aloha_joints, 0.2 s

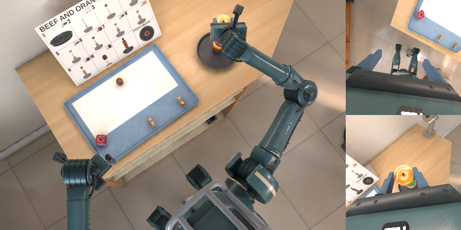R joints 134 75 -102 98 -119 96 56, 476 -538 1111, 53 -53 -66, -70 -71 0, 49. L joints 156 20 -125 79 -32 101 -135, 399 120 1166, 0 0 -100, 0 -100 0, 110. Torso joints 261. Base. Camera 210 3 2153, 15 -17 -97, -73 -69 0
[2.714, 0.345, -2.179, 1.373, -0.553, 1.754, -2.362, 1.00, 2.345, 1.313, -1.787, 1.712, -2.074, 1.672, 0.981, 0.45, 0.261, 0.000, 0.000, 0.000]

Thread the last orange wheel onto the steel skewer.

[2.714, 0.345, -2.179, 1.373, -0.553, 1.754, -2.362, 1.00, 2.343, 1.343, -1.784, 1.720, -2.085, 1.665, 0.962, 0.42, 0.261, 0.000, 0.000, 0.000]
